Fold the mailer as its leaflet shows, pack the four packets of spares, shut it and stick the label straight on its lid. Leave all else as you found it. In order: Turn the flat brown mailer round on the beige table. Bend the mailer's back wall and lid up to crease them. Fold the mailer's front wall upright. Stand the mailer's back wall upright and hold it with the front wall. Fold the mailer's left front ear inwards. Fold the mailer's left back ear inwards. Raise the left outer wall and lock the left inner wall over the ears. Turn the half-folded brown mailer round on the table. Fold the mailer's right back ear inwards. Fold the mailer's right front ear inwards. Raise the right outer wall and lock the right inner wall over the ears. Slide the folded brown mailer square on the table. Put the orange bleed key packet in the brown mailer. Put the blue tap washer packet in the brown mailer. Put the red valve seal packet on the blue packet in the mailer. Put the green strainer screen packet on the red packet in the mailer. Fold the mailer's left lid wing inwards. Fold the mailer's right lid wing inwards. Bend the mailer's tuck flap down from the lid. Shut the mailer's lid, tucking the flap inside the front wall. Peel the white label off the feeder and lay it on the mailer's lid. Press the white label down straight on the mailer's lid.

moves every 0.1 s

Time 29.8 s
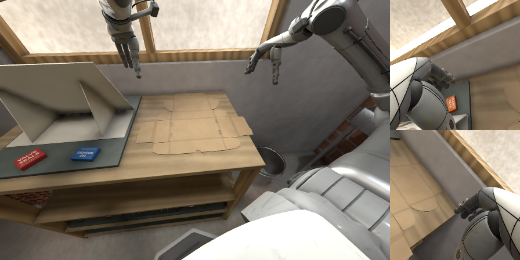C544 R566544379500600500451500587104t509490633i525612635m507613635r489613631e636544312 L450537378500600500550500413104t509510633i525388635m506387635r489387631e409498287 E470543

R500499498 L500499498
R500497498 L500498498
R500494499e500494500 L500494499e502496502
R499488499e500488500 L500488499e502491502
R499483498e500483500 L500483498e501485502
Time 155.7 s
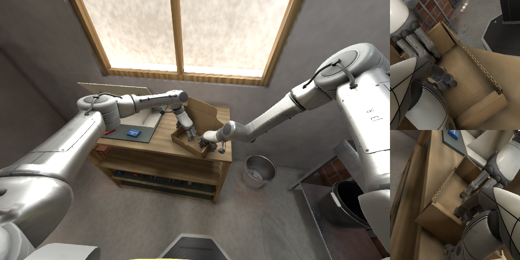C545 R522643363505600507419500559041t515531633i525589636m506589635r489586631e594526327 L486642390487599511423483561092t510502634i525396636m506390634r489398632e426561337 E503545

Rt499501500m500498500r500499500
R501499499t499501500i500496500
Rt499501500i500496500m500498500
Rt499501500m500498500r500499500
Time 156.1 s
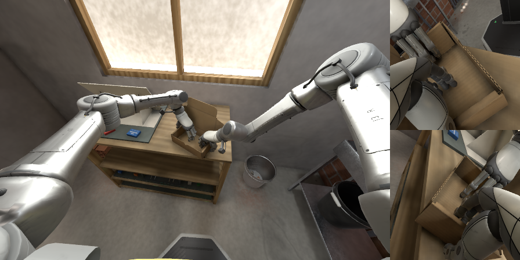C545 R522642363505600507419500559039t516532633i525588636m506587635r489585631e594526326 L486642390487599511423483561092t510502634i525396636m506390634r489398632e426561337 E503545

Rt499502500i500496500m500498500
Rt499502500i500496500m500497500
Rt499502500r500499500
Rt499501500i499495500
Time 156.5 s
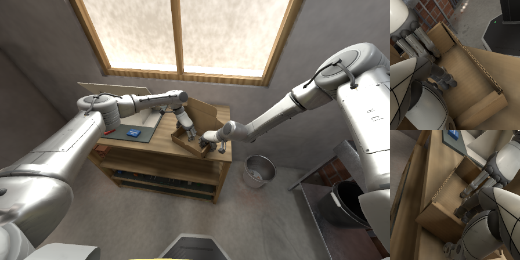C545 R522642363505600507419500559036t516534633i525586636m506586635r489585631e594526326 L486642390487599511423483561092t510502634i525396636m506390634r489398632e426561337 E503545

Rt500502499i499495499m500497499
Rt500502499r500499500
Rt499501500
Rt499500500
R500499499t499500500i500497500r500499500
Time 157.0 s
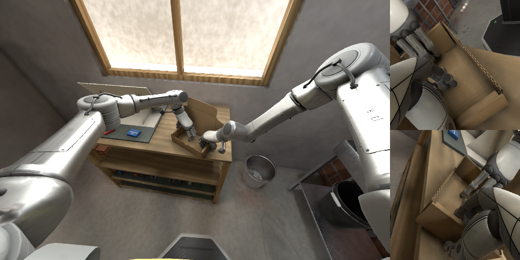C545 R522642363505600507419500559032t516536633i524584635m506584635r489583631e594526326 L486642390487599511423483561092t510502634i525396636m506390634r489398632e426561337 E503545

Rt499501500
Rt499500500r500499500
Rt499500500i500497500r500499500
Rt499500500m500498501
Rt499501500r500499500
Rt499501500i500496500m500498500
Rt499501500r500499500
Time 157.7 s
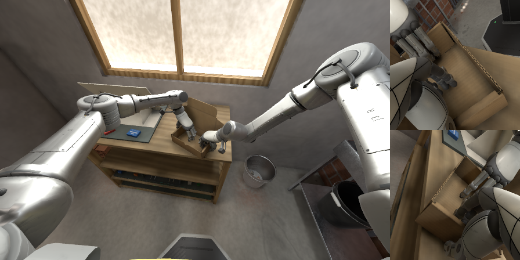C545 R522642363505600507419500559031t516536633i525583636m506583635r489582631e594526326 L486642390487599511423483561092t510502634i525396636m506390634r489398632e426561337 E503545

Rt499501499i500496499m500498499
Rt499501500r500499500
Rt499501500
Rt499501500i500497500r500499500
Rt499501500
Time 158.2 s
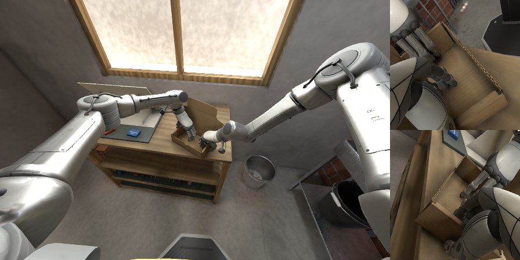C545 R522642363505600507419500559028t517537633i525582635m506582635r489581631e594526326 L486642390487599511423483561092t510502634i525396636m506390634r489398632e426561337 E503545

Rt499500500r500499500
Rt499501500m500498500
Rt499501500i500497500r500499500
Rt499501500
Rt499501500i500496500r500499500
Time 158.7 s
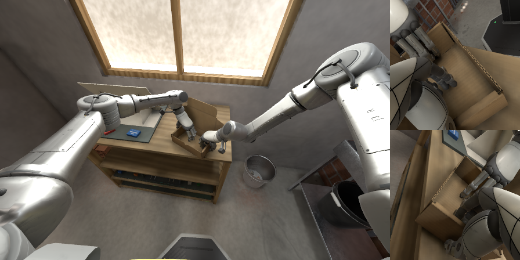C545 R522642363505600507419500559027t517538633i525582636m506581635r489579631e594526326 L486642390487599511423483561092t510502634i525396636m506390634r489398632e426561337 E503545

Rt499501500m500498500
Ri500496499r500499500
Rt500502499i500496499m500497500
Rt500503499i500495499r500499500
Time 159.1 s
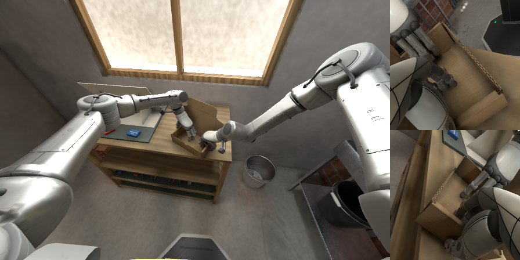C545 R522642363505600507419500559024t517540633i525580635m506580635r489578631e594526326 L486642390487599511423483561092t510502634i525396636m506390634r489398632e426561337 E503545

Rt500504499r500499500
Rt500504498i499495499m500497499r500498500
Rt500505498i499494499
R500498499t500506498i499493499m500496499r500498500
Rt500507498
Rt500508498i500493499r500498499
R501498499t500509497i500492499r500497499
Rt500511496i499491498m500496499
Rt500512496i499490498m500495499r500498500
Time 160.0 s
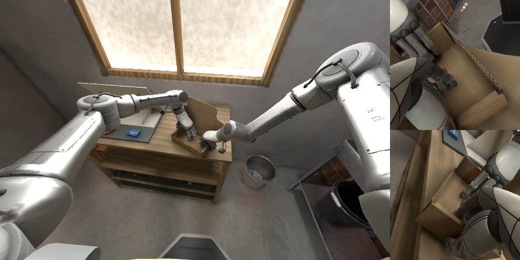C545 R522642363505600507419500559021t517542632i525578635m506578635r489576631e594526326 L486642390487599511423483561092t510502634i525396636m506390634r489398632e426561337 E503545

Rt500513496i499489498m500494499
Rt500514495
Rt500515494i499488497m500493498r500497499
Rt501516493i499487497r500496499
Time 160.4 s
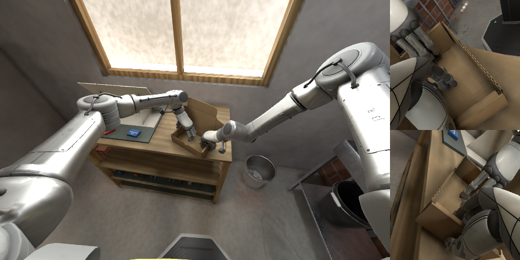C545 R522642363505600507419500559019t517542633i525578635m506578635r489576631e595526326 L486642390487599511423483561092t510502634i525396636m506390634r489398632e426561337 E503545

Rt501517493i499486497m500492498
Rt501518493
Rt501519492i499486497
Rt501521491i499486496m500493498
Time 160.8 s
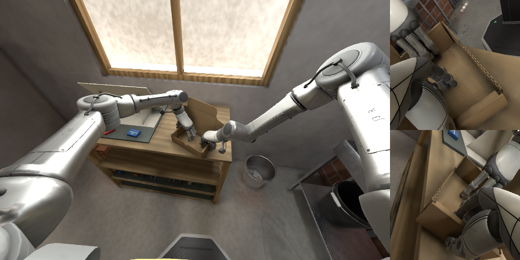C545 R523642363505600507419500559016t517543632i525576635m506576635r489575631e595526326 L486642390487599511423483561092t510502634i525396636m506391634r489398632e426561337 E503545

Rt501522490i498485496m500493497r500497499
Rt501522490m500493498
Rt501523489i498486496m500493498r500497500
R499497500t501523489i499486496
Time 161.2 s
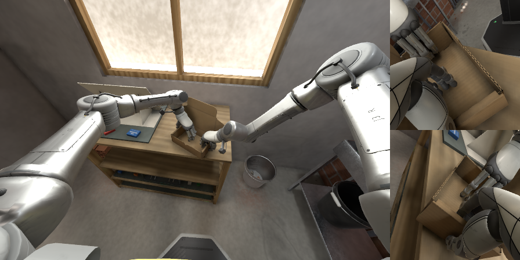C545 R523642362505600507419500559011t518545632i524572634m506572634r489572631e594526326 L486642390487598511423483561092t510502634i525396636m506391634r489398632e426561337 E503545

R499497500t501524488m500494498r500497500
R499496500t501525488i499486496r500497499
R499496500t501524488m500494499r500496499
R499496500t501524488i498487496m500495499
R500496499t501524488i498486496m500494499
